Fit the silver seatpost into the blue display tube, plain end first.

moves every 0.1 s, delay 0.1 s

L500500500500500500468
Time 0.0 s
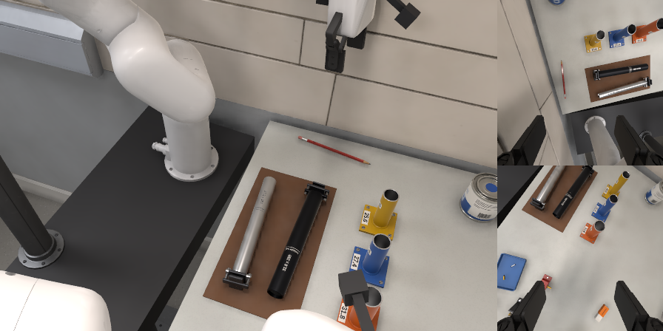C549 R533635290509590543598484514089e422562271 L541619415504599484449489415089e433567411

L497502497500502500500
L493505492500505499500
L485510484501511498500
L476515474502517496500
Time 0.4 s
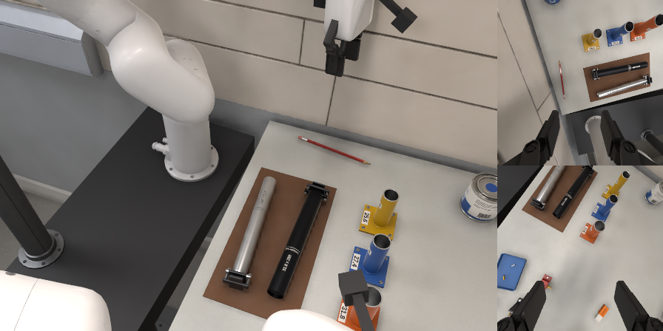C549 R533635290509590543598484514089e422562271 L538621412504599484443489419057e430569411

L469520467502522495500
L465522464503524494500
L464524463503525494500e461531515
L464523462503525493500e464532519
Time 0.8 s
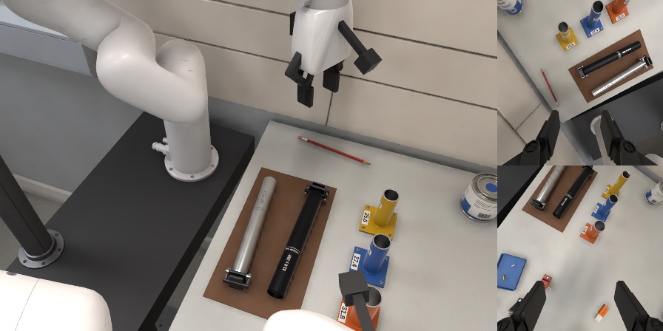C549 R533635290509590543598484515089e422562271 L527628400507599486423497437057e419576414

L464523463504524494500e469531525
L463523463504525493500e475530531
L464523462505525493500e481527533
L464525463505525494500e488522535
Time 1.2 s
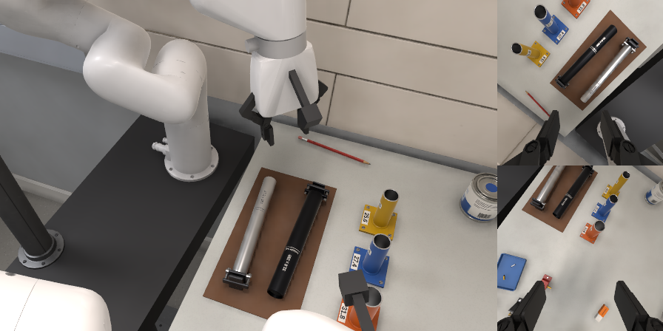C549 R533635290509590543598484515089e422562271 L513637385512599489406508467057e407588423

L466526463506524494500e494516534
L467530465506524494500e500509532
L472533469506523494500e504503527
L478537475506522495500e508496521
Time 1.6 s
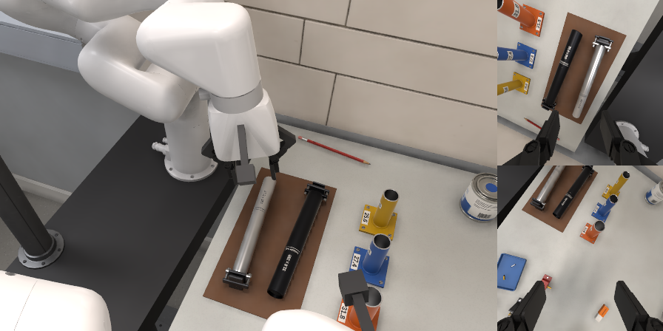C549 R533635290509590543598484515089e422562271 L500648371518598494402518500057e403595436

L487535483505518496500e509492513
L494529491503513497500
L499520497502508498500
L501511500
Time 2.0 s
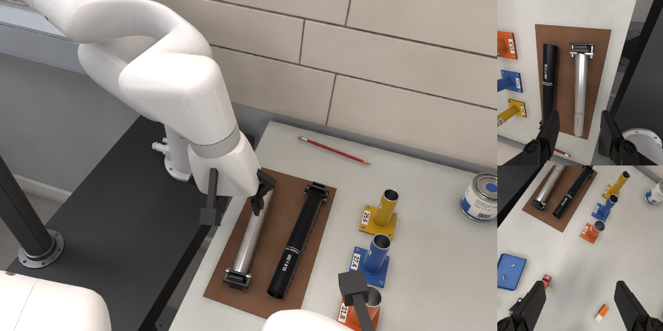C549 R533635290509590543598484514089e422562271 L496661365522598497405522523057e406592441

L501504500
hold
hold
hold
Le503497503
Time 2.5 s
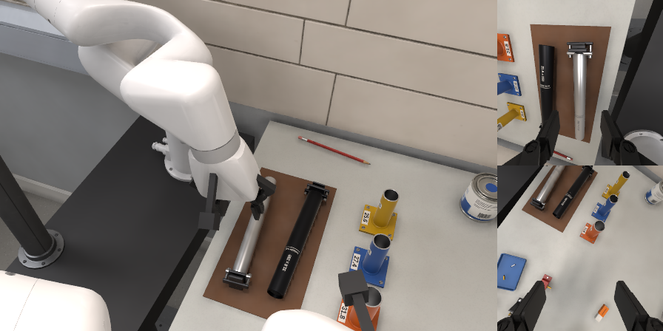C549 R533635290509590543598484514089e422562271 L496663365522597496406522525057e407591442

Le515486512
Le528475520
Le537472524
Le539475523
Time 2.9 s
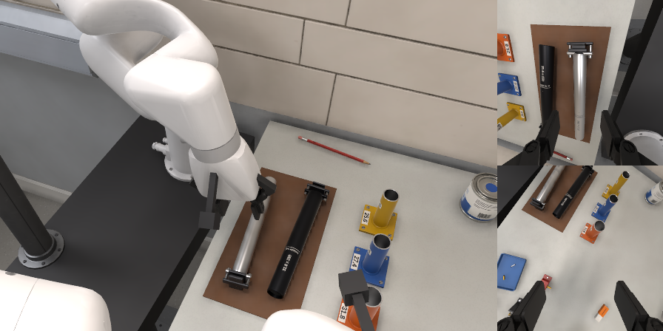C549 R533635290509590543598484514089e422562271 L496663365522598496406522525057e416583448

L500502500e537479520
L502506502e525487512
L504513505
L508523509
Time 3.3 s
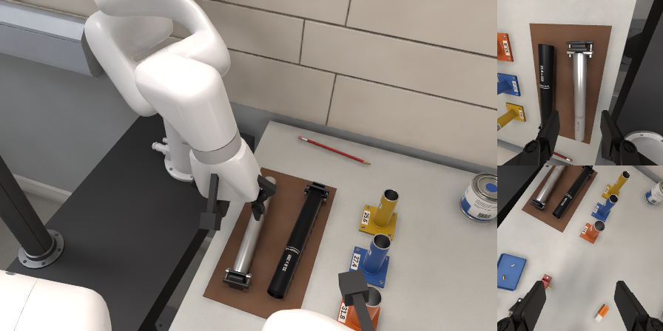C549 R533635290509590543598484514089e422562271 L497665366522597496406522525057e426577453

L511533511
L511538510
L510536505
L508528501
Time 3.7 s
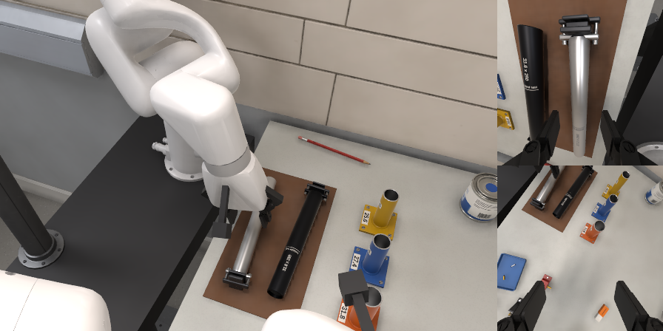C549 R533635290509590543598484514089e422562271 L500677369522598497406522525057e430573448

L505519500
L502511500
L501505500
hold
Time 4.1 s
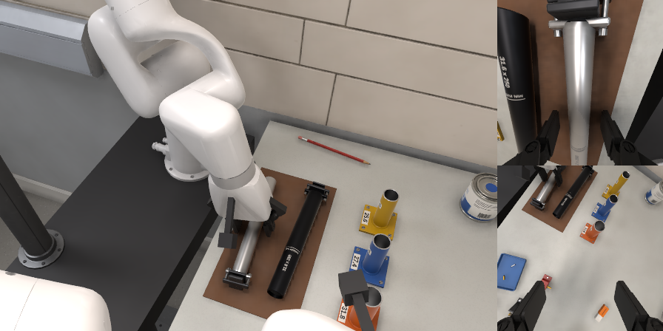C549 R533635290509590543598484514089e422562271 L502684369522598497406522525057e436566440

hold
hold
L500500500500501500460
L500500500500501500460
L500500500500500500460
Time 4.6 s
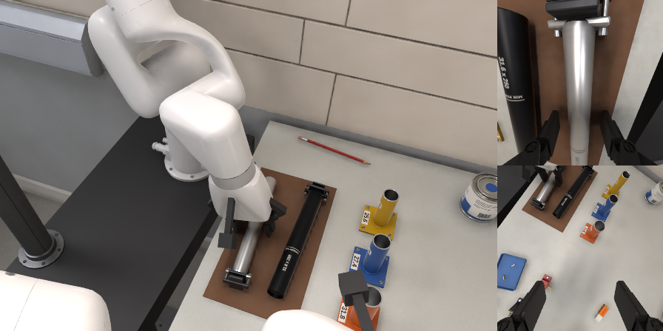C549 R533635290509590543598484514089e422562271 L502684369522597496406522526054e437566439

L500500500500499500460
L500500500500500500470
hold
L500498500
L500493500
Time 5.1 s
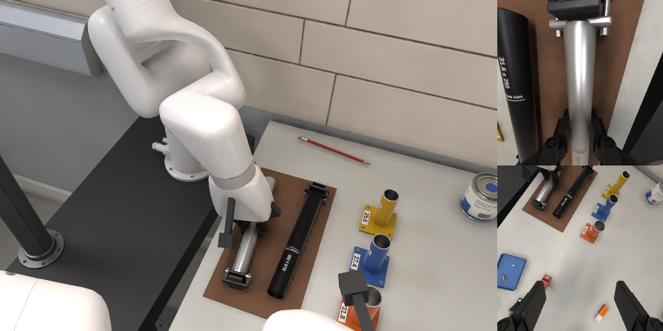C549 R533635290509590543598484514089e422562271 L502684369522597496406522525026e436566439

L501482499497500500500
L501471498494500501500
L500466499492500503500
L499468499491500503500
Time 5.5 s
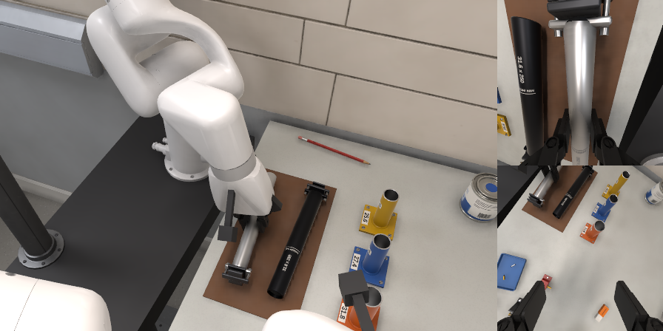C549 R533635290509590543598484514089e422562271 L502678369522597493406523525026e432571447

L499475498493499503500
R500500501 L500500501500500500500
hold
hold
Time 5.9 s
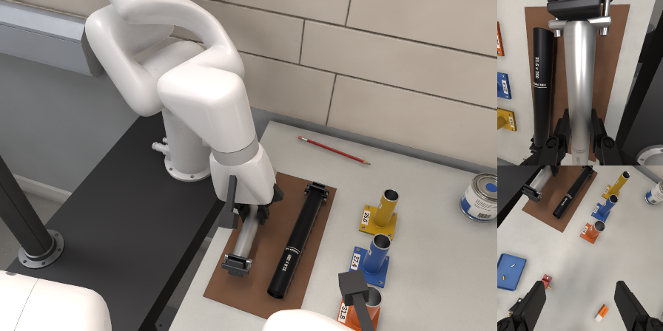C549 R533635291509590543598484515089e422562271 L502673369520597489406522524026e429575452

hold
hold
L503495494500498501500
L507490486500495502500
L513484473502490505500
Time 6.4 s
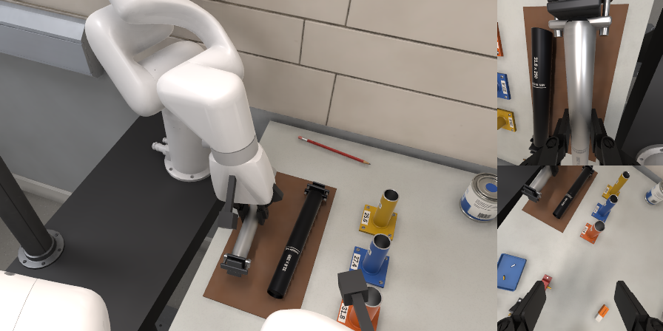C549 R533635290509590543598484514089e422562271 L502673369520597489405522524026e429575452

L519480464503486507500
L525477457503484509500
L529477455502484511500
L534479457499485513500
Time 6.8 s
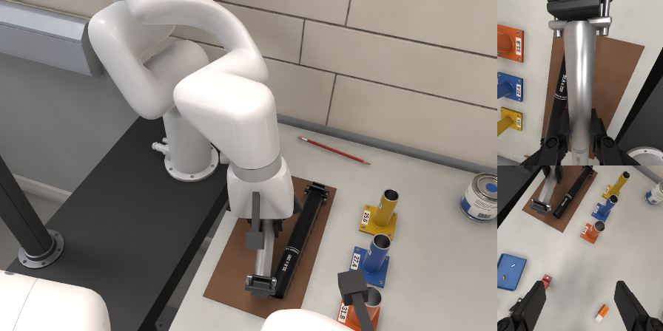C549 R533635290509590543598484514089e422562271 L509666356512599495401513508026e440564434

L539482459496486514500
L543486468492488514500
L544489476488491514500
L542491488484494512500
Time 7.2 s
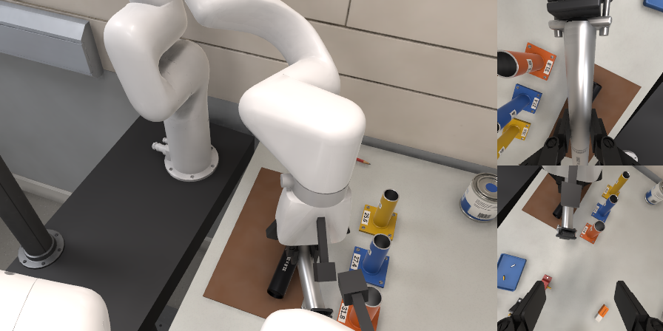C549 R533635290509590543598484514089e422562271 L524659341495600493401494488026e462559420

L537492495482497509500
L531491503480498506500
L527488507479498504500
L522486511479498503500
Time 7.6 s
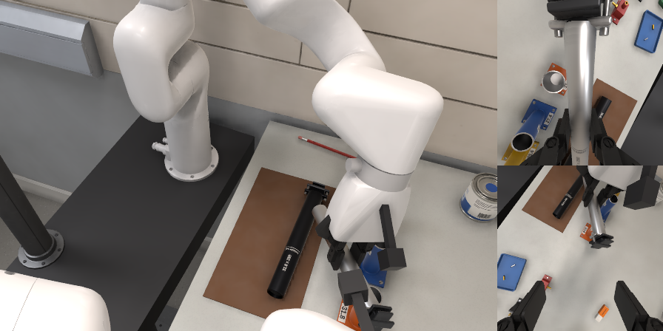C549 R533635290509590543598484514089e422562271 L539656338482594470404477486026e472559417

L518483512479498501500
L515480512479497499500
L513478513479495498500
L510477511480494497500
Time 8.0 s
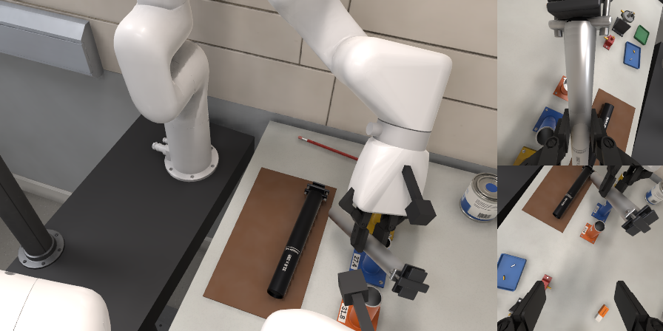C549 R533635290509590543598484514089e422562271 L547650342482581444404473491026e470559420

L508476511480494496500
L507475510481493495500
L506475510482492494500
L505475508483491493500
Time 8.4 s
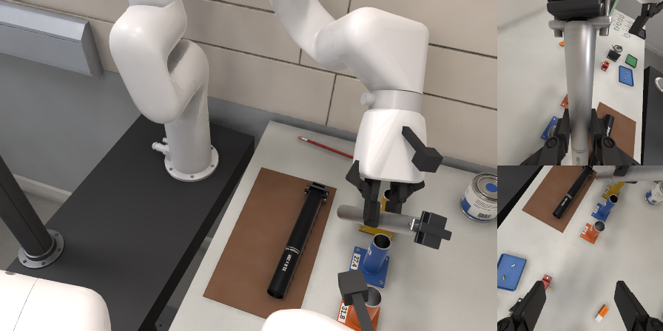C549 R533635290509590543598484515089e422562271 L551639347494562422404476489026e460559425

L505476507483490492500
L504477505483490492500e476504506
L504479504484490492500
L504480504485489491500
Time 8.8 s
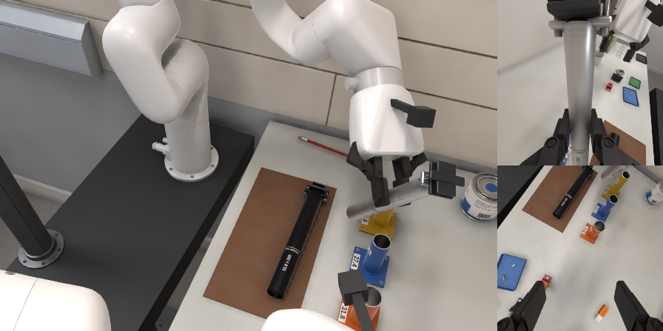C549 R533635290509590543598484515089e422562271 L552631349509545411403483482026e454560427

L505483503486488490500
L504486502487488489500
L505490502488487489500
L505495501488487489500
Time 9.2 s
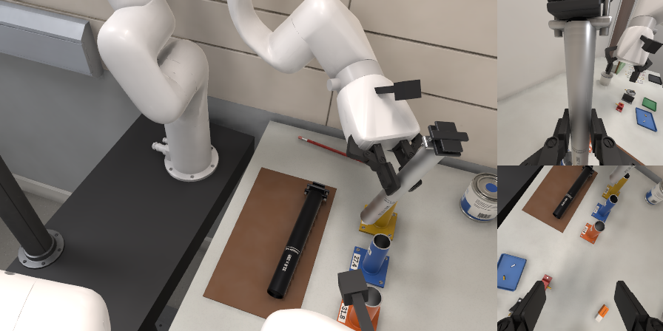C549 R533635290509590543598484515089e422562271 L554623351530522407406492467026e445562430

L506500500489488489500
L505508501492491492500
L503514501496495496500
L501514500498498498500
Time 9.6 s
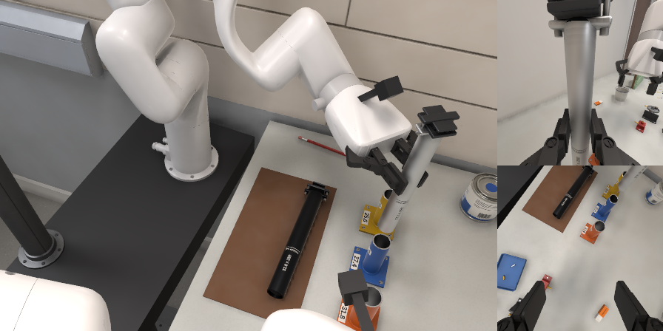C549 R533635290509590543598484515089e422562271 L556624351544506411410499455026e446561430

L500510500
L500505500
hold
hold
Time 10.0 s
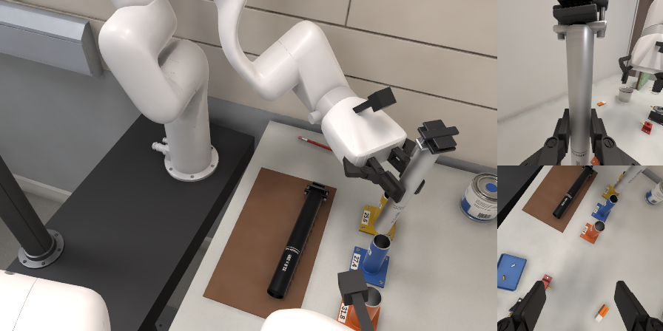C549 R533635290509590543598484514089e422562271 L556628351546504411411500454026e450560428

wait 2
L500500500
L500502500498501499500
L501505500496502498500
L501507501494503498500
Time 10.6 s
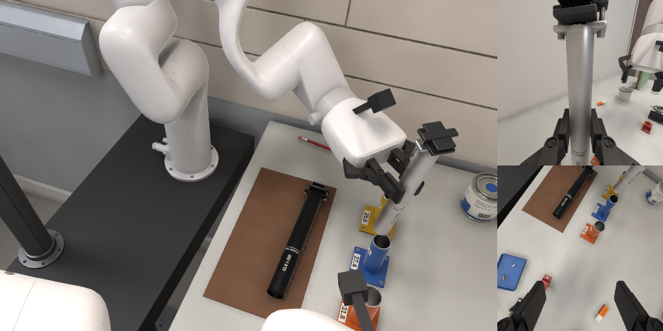C549 R533635290509590543598484514089e422562271 L556629351546503411411500454026e450560428

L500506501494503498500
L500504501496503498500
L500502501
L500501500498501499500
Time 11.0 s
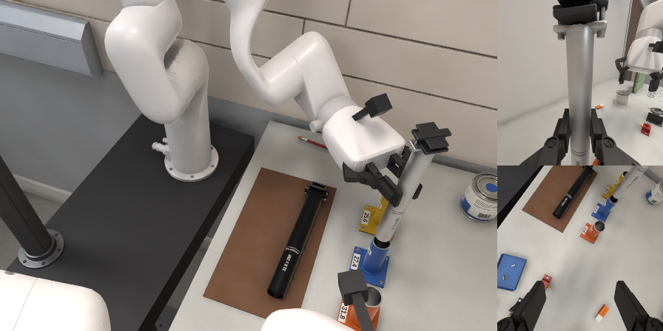C549 R533635290509590543598484514089e422562271 L556631352542496410409500458026e458559426

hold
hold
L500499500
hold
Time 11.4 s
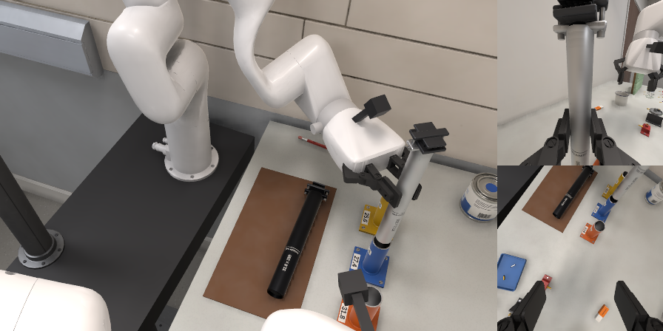C549 R533635290509590543598484514089e422562271 L556631352542494409409500458026e459559426

hold
L500501500
L500503499
L500505499
L500505499
L500505500
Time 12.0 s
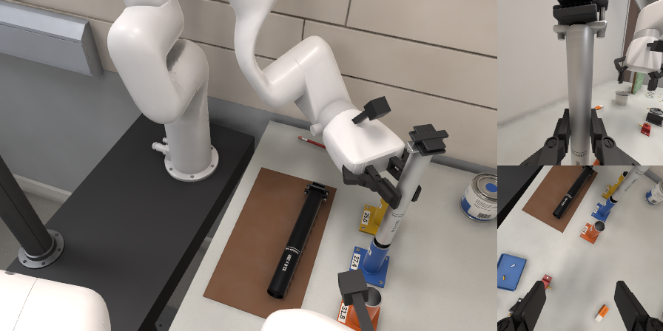C549 R533635290509590543598484514089e422562271 L556633351542494409409500458026e461559425

L500506500
L500506501
L500506500
L500505500
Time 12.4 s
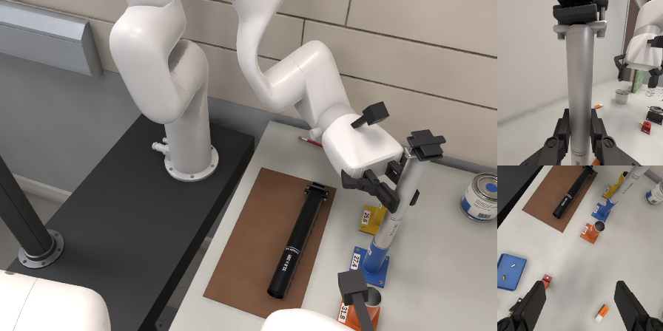C549 R533635290509590543598484514089e422562271 L556635351542494409409500458026e463558425

L500506500
L500504500
hold
hold
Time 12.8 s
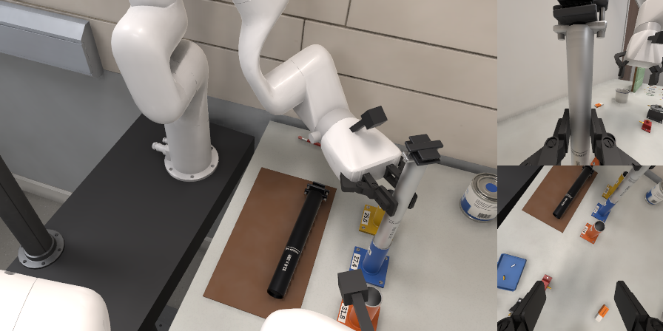C549 R533635290509590543598484514089e422562271 L556637351542494409409500458026e465558424

hold
L500502500
L500506500
L500512500
L500517500
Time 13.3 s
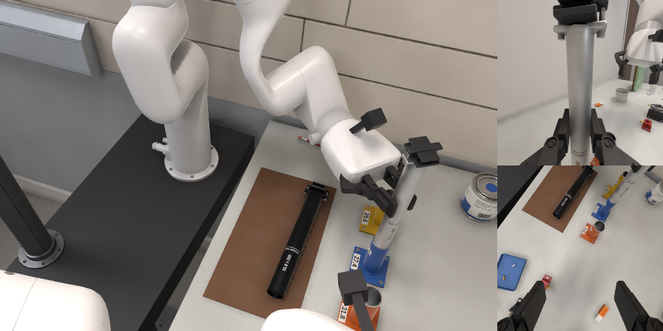C549 R533635290509590543598484514089e422562271 L556638351542494409409500458026e467558424

L500520500
L500522500
L500522500
L500522500
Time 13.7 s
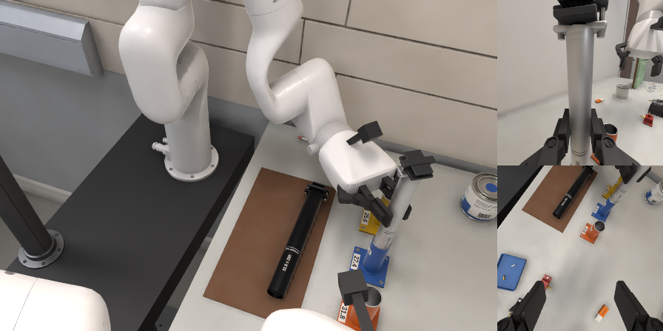C549 R533635290509590543598484514089e422562271 L556646351542494409409500458026e476559421

L500521500
L500518500
L500514500
L500510500
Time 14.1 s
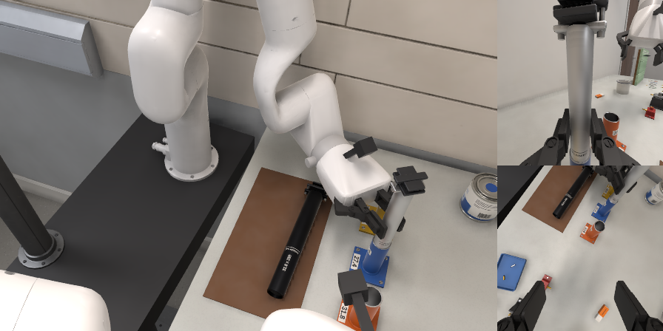C549 R533635290509590543598484514089e422562271 L556654351542494409409500458026e486561419

L500508500
L500506500
L500504500
L500504500
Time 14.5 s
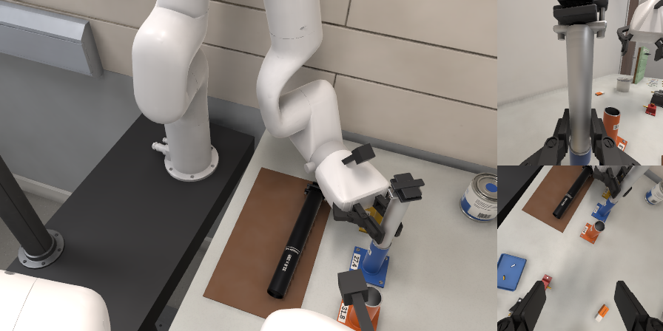C549 R533635290509590543598484514089e422562271 L556657351541494409409500458026e490563418

hold
hold
L500501500501500500529
L500498500501500500540
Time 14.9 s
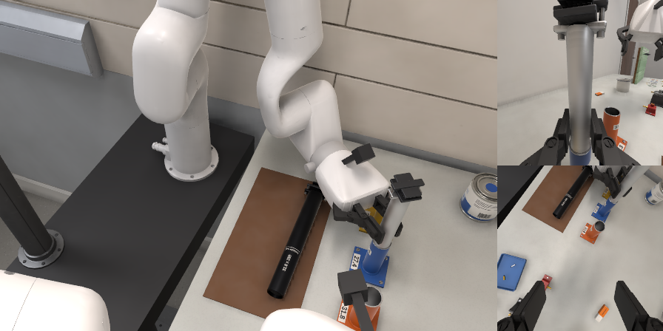C549 R533635290509590543598484514089e422562271 L556657351541494409409500459026e490563418

L498493503502500501540
L496491508504500502540
L492486517507500503526
L490479523511500504500
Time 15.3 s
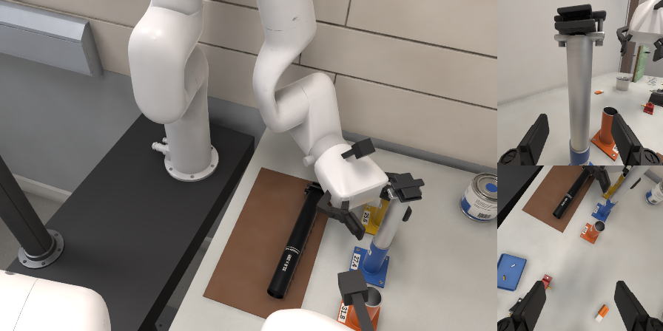C549 R533635290509590543598484515089e422562271 L555655353541498409409500459088e485561419

L489473525514500506500
L490470522516500507500
L492470519516500507500
L493474516515500506500
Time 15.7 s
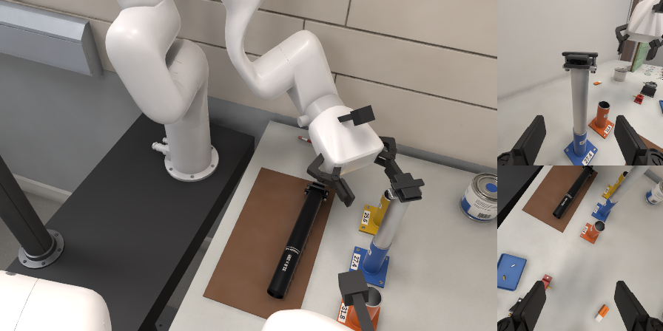C549 R533635290509590543598484515089e422562271 L551644362541518410409500459089e456559427

L496483510510500504500
R500500500 L498489505506500502500
hold
hold
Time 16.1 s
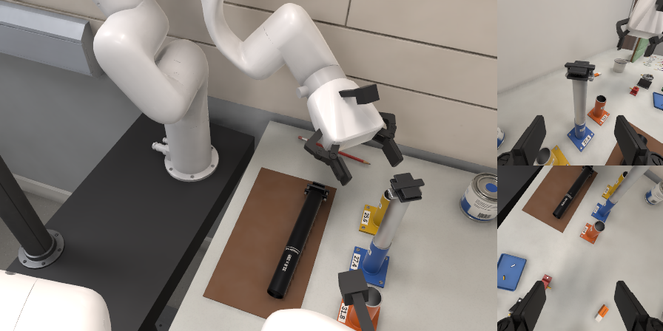C549 R533635290509590543598484515089e422562271 L550638366540530413409500458089e438564431

L500500500
hold
hold
hold
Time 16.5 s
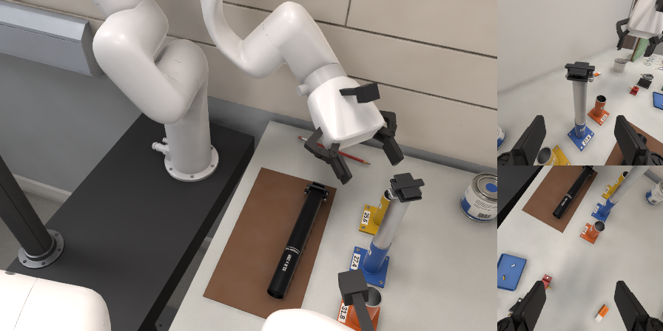C549 R533635290509590543598484514089e422562271 L550638366540531413409500459089e437565431

hold
hold
hold
hold
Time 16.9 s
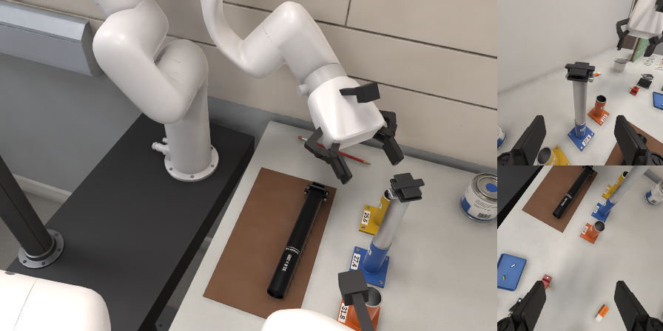C549 R533635290509590543598484514089e422562271 L550638366540531413409500459089e437565431

done
